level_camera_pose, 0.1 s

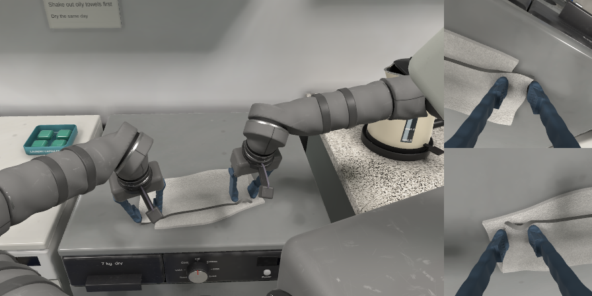R 53 622 710, -14 94 31, -95 -3 -32, 30. L -169 625 648, -2 93 36, -94 11 -32, 30. Camera 1497, 0 57 82, 100 0 0
R513656428486594531405497468030 L458656412498593536406511468030

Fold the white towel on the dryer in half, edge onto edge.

R512656427486594531405497468021 L459657412498594535406511468020
